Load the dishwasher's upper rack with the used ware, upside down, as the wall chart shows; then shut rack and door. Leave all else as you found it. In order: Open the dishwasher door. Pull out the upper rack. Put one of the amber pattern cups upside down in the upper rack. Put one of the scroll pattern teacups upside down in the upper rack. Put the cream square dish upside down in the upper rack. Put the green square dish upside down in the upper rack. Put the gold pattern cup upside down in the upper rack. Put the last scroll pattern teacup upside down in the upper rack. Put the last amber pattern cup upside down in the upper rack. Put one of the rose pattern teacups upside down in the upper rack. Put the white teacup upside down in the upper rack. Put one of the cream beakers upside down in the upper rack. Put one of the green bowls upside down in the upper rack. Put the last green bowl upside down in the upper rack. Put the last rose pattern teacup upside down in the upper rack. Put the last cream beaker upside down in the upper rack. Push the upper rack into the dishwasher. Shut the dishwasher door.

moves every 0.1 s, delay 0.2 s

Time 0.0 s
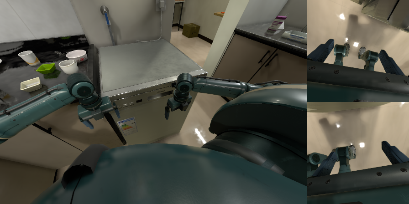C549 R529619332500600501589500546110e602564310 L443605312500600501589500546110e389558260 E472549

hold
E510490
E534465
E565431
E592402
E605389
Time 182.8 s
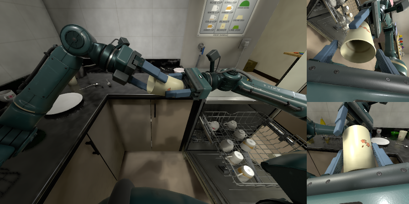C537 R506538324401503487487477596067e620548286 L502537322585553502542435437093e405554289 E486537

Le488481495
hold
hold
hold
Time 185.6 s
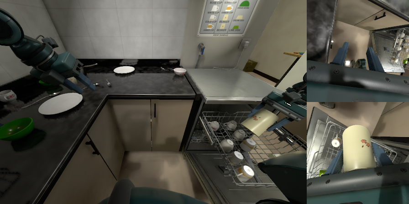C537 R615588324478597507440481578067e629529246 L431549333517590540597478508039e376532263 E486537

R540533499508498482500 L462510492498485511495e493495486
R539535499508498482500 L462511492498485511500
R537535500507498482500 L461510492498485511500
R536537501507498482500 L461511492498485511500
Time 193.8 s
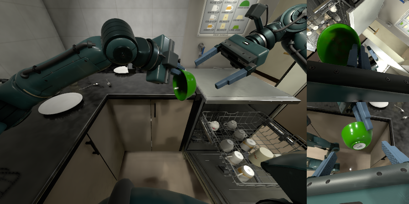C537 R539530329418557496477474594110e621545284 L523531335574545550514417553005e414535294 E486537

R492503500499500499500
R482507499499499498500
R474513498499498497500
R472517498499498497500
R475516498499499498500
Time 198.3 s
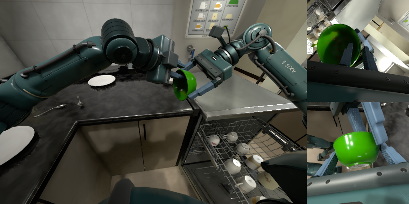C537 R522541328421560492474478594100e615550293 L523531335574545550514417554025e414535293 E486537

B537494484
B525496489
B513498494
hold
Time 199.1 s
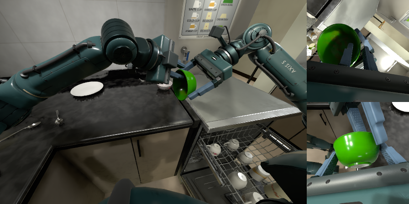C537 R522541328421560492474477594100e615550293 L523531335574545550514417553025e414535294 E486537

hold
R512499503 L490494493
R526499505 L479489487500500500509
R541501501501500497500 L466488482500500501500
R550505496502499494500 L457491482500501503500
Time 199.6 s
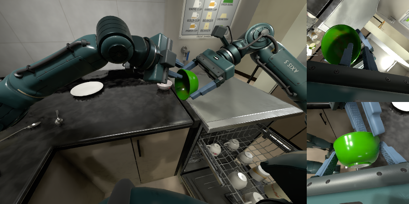C537 R527540329421560492474477594100e617549290 L518529332574545550514417553026e410535292 E486537

R554508491504498491500 L449498484501501506500e461498476
R555512487505498488500 L446505487501502509500e459500472
R555515485506498486500 L444508489502503512500
R554517485506498485500 L443511490502503514500
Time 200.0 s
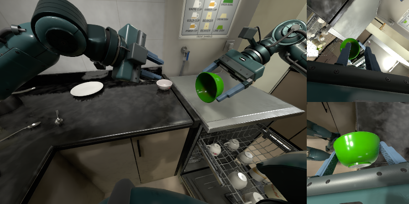C537 R549544326429570495470476592100e625541274 L498527326571549550521417552034e394534282 E486537

R554519486505498485500 L443511491502503514500
R554521487505498485500 L443512491501503514500
R554523488506498485500 L444512491501503514500
R553525489506497485500 L444512491502503514500
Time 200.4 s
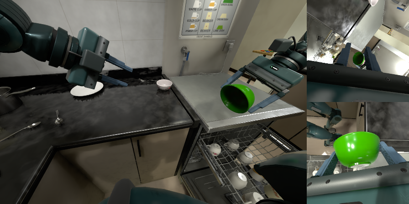C537 R575553319447585500461476589100e629529254 L471532321561562549541422548034e380536269 E486537

R553526491506497485500e497489470 L442512492502503514500
R552527494506498485500e497494474 L443512492502503514500
R551529496506498485500 L443512492502502514500
R551530497505498485500 L443512492502502514500
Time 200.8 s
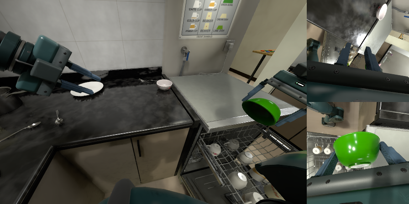C537 R595563316464593506454477586100e627524240 L450537318551571549556429543034e371539254 E486537

R550531498505498485500 L443512493502503514500e489500465
R549533500506498485500 L443512493501503514500e490499464
R548534503506498485500 L442512493502502514500
R547535505506499485500 L443512493502502514500
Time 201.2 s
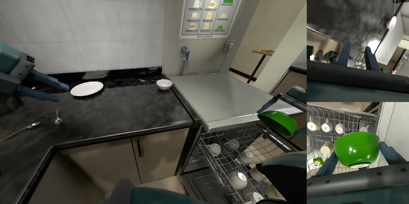C537 R616577315484598513447481583100e626521233 L425541315538578550571441539034e365539238 E486537

R545536507506499485500 L444512493502502514500
R544537508506498485500 L443512493502503514500
R543538510506498485500 L443512493502503514500
R540539513507498485500e504507512 L443512493502502514500
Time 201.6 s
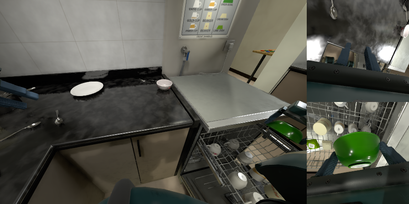C537 R636592317505598521441486580100e626521233 L401547312523582552582455534034e363540225 E486537

R538540516507498485500e505510516 L443512494502502514500
R536541518507498485500e506514524 L443512494502503514500
R533542520506498485500 L443512494502503514500
R530543522506498486500 L443512494502502514500
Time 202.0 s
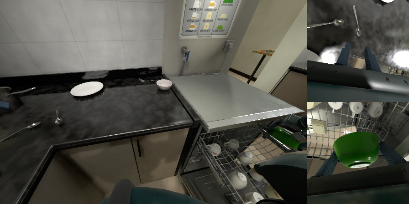C537 R653609323525592530437492577100e628525240 L376552310508584554591472530034e364540214 E486537

R527544524506499487500 L443512494502502514500
R523544526506499489500 L444512494502502514500
R518545528504499492500 L444512494502503514500
R513546529502500496500 L443512495502503514500
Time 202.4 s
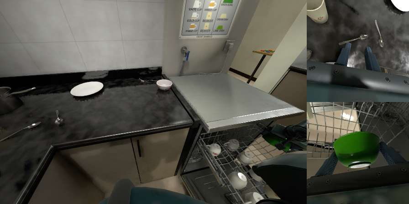C537 R665628333541583537434499575100e629534255 L352557307493582556596490526034e364540207 E486537

R508545529 L444513496502502514500
R503541528 L444513495503502514500
R499533524 L444513495503502514500
R497523519 L444513496502502513500
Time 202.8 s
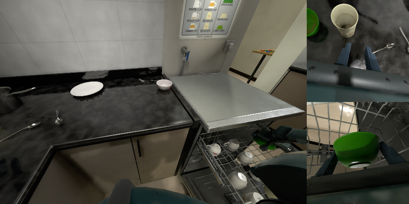C537 R669647344544581539433501574100e625549273 L328562305479578560597509522034e365539205 E486537

R497513510501500500500 L445514499502502511500
R498505504 L449514500502502509500
L458514501
L470513504501500502500
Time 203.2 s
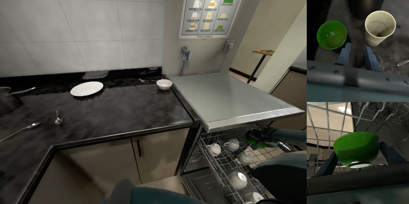C537 R669653349544581539433500574100e622555279 L304568304469572562595524519034e364541210 E486537

L484508504500500501500
hold
hold
hold
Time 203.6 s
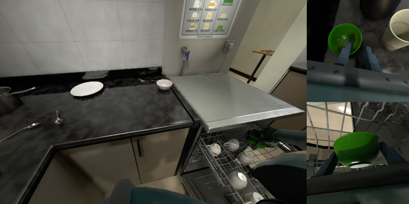C537 R669653349544581539433500574100e622555279 L296572305468571563595526519034e363544216 E486537

hold
hold
R500500499
L500500499
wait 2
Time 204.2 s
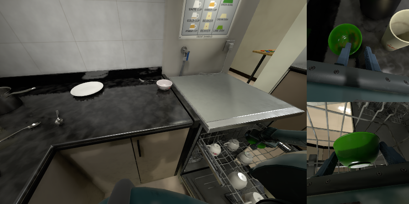C537 R669653349544581539433500574100e622555279 L296571305468571563595526519034e363544216 E486537

hold
R500510499 L500509507
R500519499 L499517514
R500522499 L497522518e499503516
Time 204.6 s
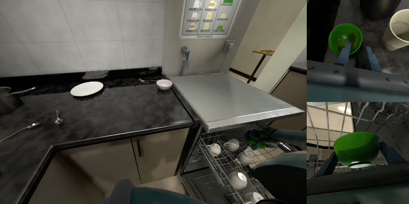C536 R669654349544581539433500575100e622556280 L296573306468571563595526519034e363544216 E486537

R501519499 L495519516e500504519
R501514499 L494514513
R500510500 L496512509
R500505500 L497506505
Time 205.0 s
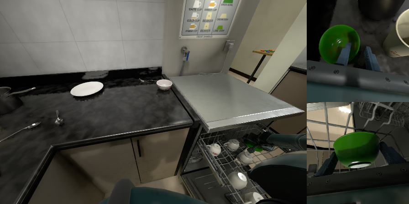C537 R669663348543581539433500574100e618563283 L294581313468571563595526519034e363546224 E486537

R500502500
hold
R500500500500500500510 L500500500500500500494
hold
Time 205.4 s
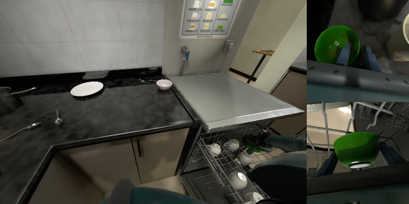C537 R669664348544581539433500575100e617564283 L294582314468571563595526519034e364547226 E486537

hold
L500500500500500500494
hold
L500500500500500500494
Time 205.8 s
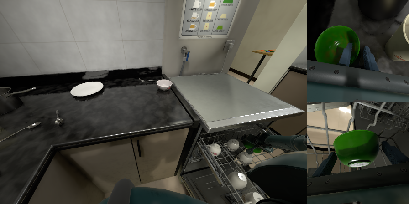C537 R669664348544581539433500575110e617564283 L294582314468571563595526519022e364547226 E486537

hold
L500500500500500500494
hold
L500500500500500500497
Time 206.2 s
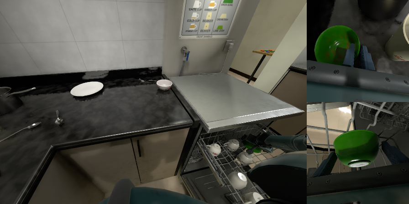C537 R669664348544581539433500575110e617564283 L294582314468571563595526519010e364547226 E486537

hold
L501500500500500500497
hold
hold
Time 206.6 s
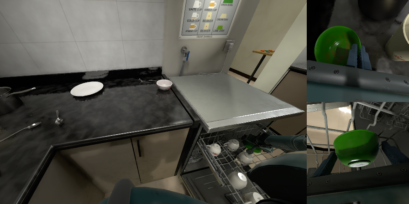C537 R669664348544581539433500575110e617564283 L294582314468571563595526519005e364547226 E486537

R499499499 L500500500500500500504
R495492496 L499492500
R491483491 L499483500
R488472487 L501472500
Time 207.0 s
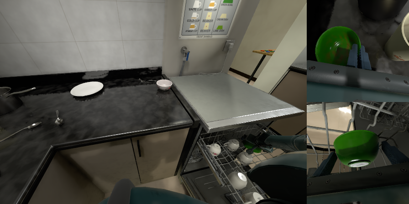C537 R668663347544581539433500574110e619562282 L294581314468571563595526519005e364547226 E486537

R486463482 L505465501500500499500
R489457477 L513461501500499496500
R493455473499500502500 L523461501500498494500
R492454472498501505500e511463459 L531464501500497491500
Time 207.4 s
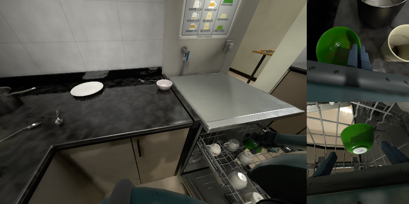C537 R663648340544581539433500575110e626547270 L296568314469572563595523520005e364544226 E486537

R487454473497501508500e506464457 L536468501500497489500
R480457474495500511500 L539472501499497488500
R475458475493500514500 L541475501499497487500
R470459477493500516500 L544477502499497487500
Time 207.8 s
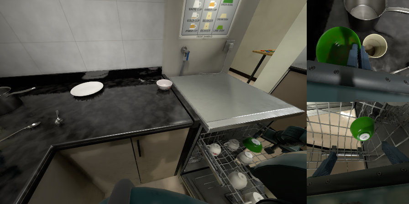C537 R658629329536586536434496575110e629531253 L311553314477576561597510524005e363541224 E486537

R466459478493500516500 L545479502500497487500
R463460480493500516500 L546481502500497487500
R461461482493501517500e494488473 L547482502500497487500e500494500
R459462484494501517500e495493477 L548483503499497487500e501494501
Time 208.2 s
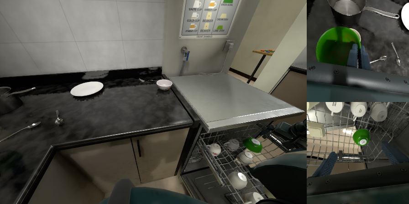C537 R644611319517595527436490576110e627520240 L330544314489579560595492529005e363539224 E486537

R457464485494500517500e495494481 L547484503499497487500
R454464487493500517500e496495486 L548485503500497487500
R453465488493500517500e496496490 L548486502500497487500
R452466490493500516500e498498493 L548486502499496487500
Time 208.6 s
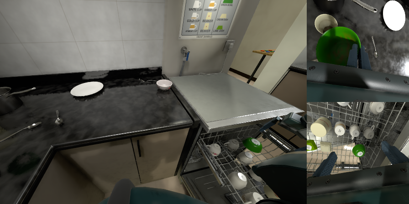C537 R626595312495598518440482578110e624517231 L350537315501581559591474534005e364537224 E486537

R451468491493500516500e499500496 L548487503499496488500
R449468493493501517500e500500499 L549488503500497488500
R448469494494501517500e501503502 L549489502500497487500
R447470495494500517500e503504505 L548489502500497487500
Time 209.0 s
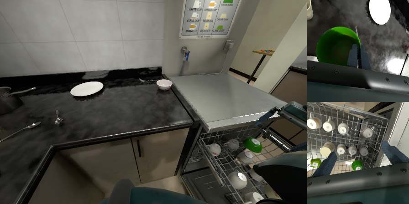C537 R606581308473596509445477581110e623516229 L371532316512580558583459539005e364536227 E486537

R447471496493500517500e504505509 L549489503500497487500
R446472498493500517500e505506513 L549490504500497487500
R446473499494501517500e505508515 L548491503499497487500
R445474500494501516500e506509518 L549491503499497487500
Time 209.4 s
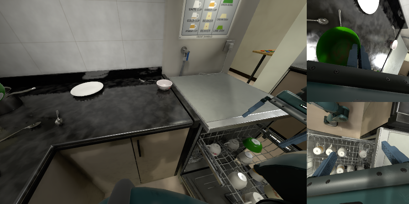C537 R584569306452588500451473583110e625518232 L392527317524577559572445543005e364535231 E486537

R445475502494500516500 L549492503500496487500
R446476503493500516500 L549493504500496488500
R445477504493501516500 L549494504499497488500
R445479505494501516500 L549494504500497487500
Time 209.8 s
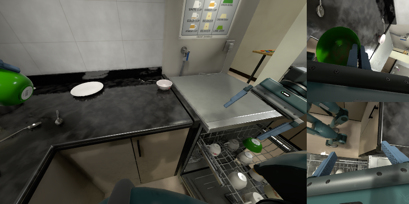C537 R561558307434574493458471586110e627522242 L413524318535572560558433547005e365534237 E486537

R445480507494501517500 L549495504500497487500e504497515
R445481508494501516500 L549497504500497487500e505495515
R445481510494501516500 L550497504499496487500e507495520
R445483511494501516500 L549499505499496487500
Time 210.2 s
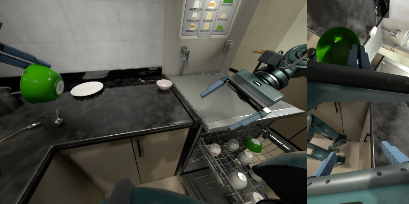C537 R538549309419557487466471589110e629531258 L434522320545565561542424550005e367532244 E486537

R445484513494501516500 L548501505500497488500
R444486514494501516500 L548503506500497488500
R445487515494501516500e472535550 L547506507500497488500
R446489517495501513500 L545511507500497490500
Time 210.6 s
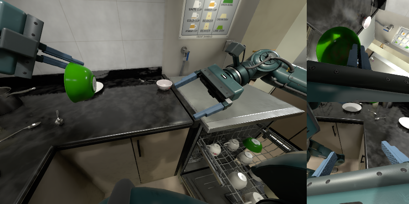C537 R514542313408536483472472592110e622548281 L455522322553557563525419552005e372532254 E486537

R449490517497501510500 L540515507500498493500
R457493515498501506500 L528517507500499496500
R467497512499501503500 L517517506500500498500e506504510
R481499508 L508511504500500499500
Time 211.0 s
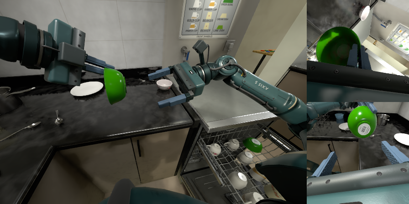C537 R494538319404521481476474594110e608557299 L471528325557551565515417553005e377533264 E486537

L503504501
hold
hold
hold
